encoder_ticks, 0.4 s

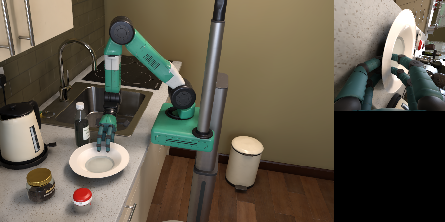R joints -17 39 141 -81 -54 0, 331 294 205, -11 80 -59, -8 58 81, 0, tips 19 -6 145, 18 8 146, -18 8 146, -18 -6 146. Torso joints 823. Camera -58 1290 953, 12 -88 -47, -98 -17 7
1853,2488,3652,1132,1432,2053,0,19,-6,145,18,8,146,-18,8,146,-18,-6,146,823

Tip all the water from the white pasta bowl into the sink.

1903,2537,3656,1107,1305,1995,0,19,19,129,18,-29,120,-18,-31,118,-18,32,118,823
